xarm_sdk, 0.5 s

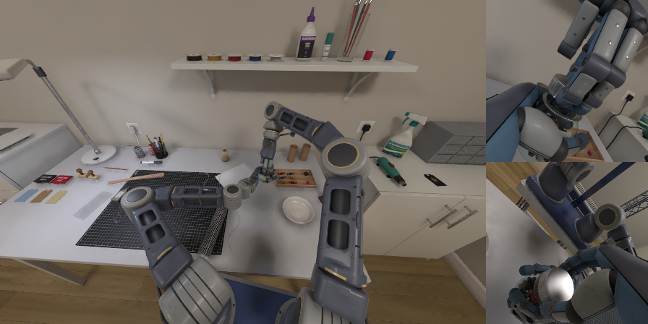R 660 24 243, 0 4 -100, -100 9 0, 41, tips 13 12 104, 20 66 105, 6 65 105, -8 36 47. L 669 -4 196, 35 -92 -16, -94 -34 -6, 19, tips 12 -20 102, 17 -55 103, 4 -48 103, -11 -53 100. Camera 145 18 697, 74 16 -65, 21 -98 0
right.set_servo_cartesian([660.1, 23.9, 242.7, 179.8, 2.2, -95.0])
right.set_gripper_position(429)
right.move_thumb(12.7, 11.9, 104.4)
right.move_index(20.0, 65.7, 104.9)
right.move_middle(5.7, 64.8, 105.2)
right.move_ring(-8.4, 35.7, 46.9)
left.set_servo_cartesian([669.4, -3.7, 195.7, -157.7, -80.3, -91.8])
left.set_gripper_position(201)
left.move_thumb(12.2, -19.6, 102.4)
left.move_index(17.3, -54.9, 103.3)
left.move_middle(3.8, -47.6, 103.4)
left.move_ring(-11.2, -53.4, 100.2)

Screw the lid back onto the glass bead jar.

right.set_servo_cartesian([658.9, 24.5, 238.2, 178.6, 2.4, -95.0])
right.set_gripper_position(273)
right.move_thumb(13.7, 25.9, 102.5)
right.move_index(19.2, 57.8, 103.9)
right.move_middle(5.5, 58.0, 103.8)
right.move_ring(-8.4, 35.7, 46.8)
left.set_servo_cartesian([669.3, -3.6, 196.0, -157.7, -80.2, -91.8])
left.set_gripper_position(41)
left.move_thumb(13.0, -54.6, 89.5)
left.move_index(17.0, -45.5, 101.2)
left.move_middle(4.5, -29.5, 93.6)
left.move_ring(-9.5, -44.7, 96.4)
